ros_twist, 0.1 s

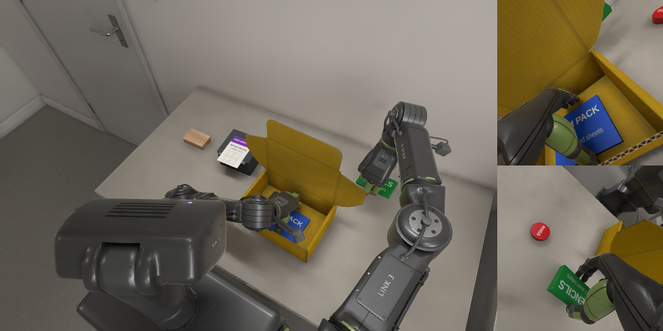R 587 -174 94, 29 5 -96, -95 12 -28, 47, tips 15 14 124, 23 77 126, 6 76 125, -10 43 56, -22 42 51. L 389 2 24, 2 0 -100, -100 8 -2, 96, tips 15 15 122, 21 -107 124, 4 -109 125, -13 -107 122, -28 -104 102. Base. Camera 9 -192 874, 47 38 -80, 53 -84 -9

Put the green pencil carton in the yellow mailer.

right_twist: {linear: {x: 0.017, y: -0.084, z: 0.034}, angular: {x: -0.30, y: -0.21, z: 0.66}}
right_gripper: {position: 0.032}
right_thumb: {thumb_x: 0.000, thumb_y: 0.000, thumb_z: 0.000}
right_index: {index_x: 0.000, index_y: 0.000, index_z: 0.000}
right_middle: {middle_x: 0.000, middle_y: 0.000, middle_z: 0.000}
right_ring: {ring_x: 0.000, ring_y: 0.000, ring_z: 0.000}
right_little: {little_x: 0.000, little_y: 0.000, little_z: 0.000}
left_twist: {linear: {x: -0.001, y: 0.014, z: 0.159}, angular: {x: -0.01, y: 0.00, z: -0.53}}
left_gripper: {position: 0.096}
left_thumb: {thumb_x: 0.000, thumb_y: 0.000, thumb_z: 0.000}
left_index: {index_x: 0.000, index_y: 0.000, index_z: 0.000}
left_middle: {middle_x: 0.000, middle_y: 0.003, middle_z: 0.009}
left_ring: {ring_x: 0.000, ring_y: 0.000, ring_z: 0.000}
left_little: {little_x: 0.000, little_y: 0.000, little_z: 0.000}
cmd_vel: {linear: {x: 0.000, y: 0.000}, angular: {z: 0.00}}
